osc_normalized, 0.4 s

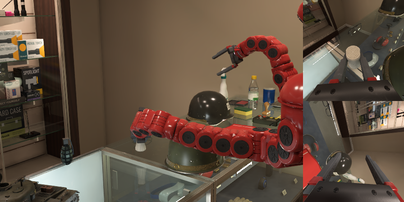R 731 -424 1324, 86 -7 -51, 47 -28 84, 80. L 835 48 1049, 57 -60 -56, -73 -69 0, 33. Camera -171 1182 1577, 62 -75 -23, -77 -63 -2

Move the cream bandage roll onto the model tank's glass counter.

[-0.002, -0.004, 0.000, 0.000, 0.000, 0.000, -1.00, -0.185, 0.462, -0.082, -0.004, -0.001, -0.054, 0.21]
